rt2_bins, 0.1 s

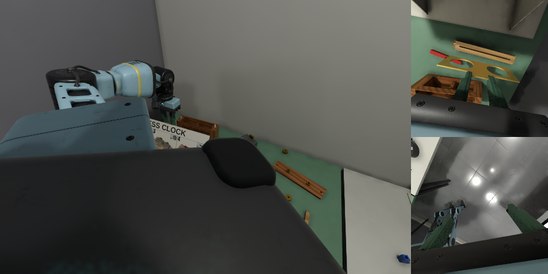R 350 -508 434, 0 0 -100, 0 -100 0, 110. L 152 761 152, 0 0 -100, -67 74 0, 32. Base. Head 70 40. Camera 77 79 624, 26 72 -64, 94 -34 0

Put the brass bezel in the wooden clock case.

0 128 128 128 128 128 128 0 142 130 138 127 128 129 252 128 128 128 128 128
